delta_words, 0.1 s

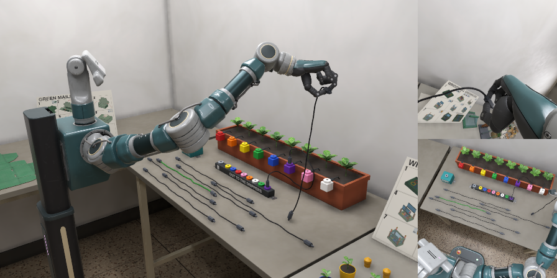R 349 321 1203, 52 80 -29, 85 -48 19, 1, tips 18 35 105, 19 58 108, 7 45 62, -10 43 56, -22 42 51. Base. Camera 836, -1 35 94, 100 4 0

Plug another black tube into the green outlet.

R right 3 up 2 away 1 tipaway 2 cw 1 close 1t503523486i505477482m500500500r500500500 B500500500
